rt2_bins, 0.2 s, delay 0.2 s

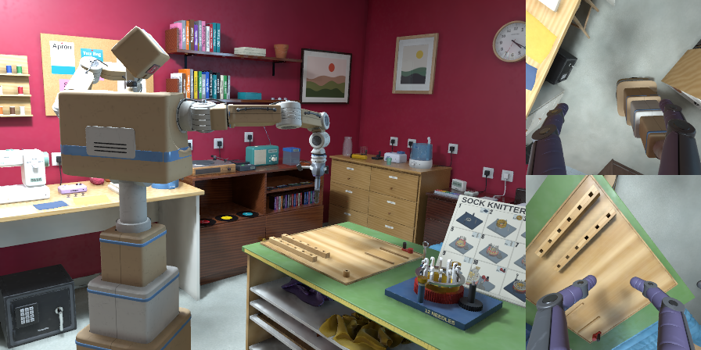R 327 -636 966, 0 1 -100, 99 15 0, 48, tips 0 -32 146, 0 32 146. L 454 279 1164, 0 0 -100, 0 -100 0, 126, tips 0 75 146, 0 -74 147. Base. Camera -1364 -899 1380, 94 27 -19, 28 -96 2

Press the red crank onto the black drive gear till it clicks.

0 128 128 128 128 128 128 157 128 128 128 128 128 128 128 128 128 128 128 128 0 128 128 128 128 128 128 140 127 125
